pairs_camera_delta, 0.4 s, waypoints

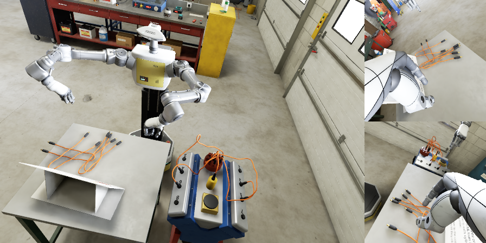R -682 -124 1281, -9 61 78, 94 31 -14, 15, tips 15 29 134, 17 73 136, 7 47 80, -11 44 71. L -163 72 1172, -10 72 69, 99 17 -2, 15, tips 15 -28 134, 16 -73 135, 7 -47 80, -11 -44 71. Base. Camera 1200, 14 -73 -66

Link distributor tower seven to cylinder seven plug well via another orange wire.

R: position x=-5 y=+120 z=+85 rotation rx=-0.1 ry=+0.0 rz=+0.0 grip=+1 thumb thumb_x=+0 thumb_y=-1 thumb_z=+0 index index_x=+0 index_y=+0 index_z=-1 middle middle_x=+0 middle_y=+0 middle_z=+0 ring ring_x=+0 ring_y=+0 ring_z=+0 | L: position x=+1 y=+0 z=+0 rotation rx=+0.0 ry=-0.1 rz=+0.1 grip=+1 thumb thumb_x=+0 thumb_y=+1 thumb_z=+0 index index_x=+0 index_y=+0 index_z=+0 middle middle_x=+0 middle_y=+0 middle_z=+0 ring ring_x=+0 ring_y=+0 ring_z=-1 | base forward=+0 left=+0 turn_left=+0.0
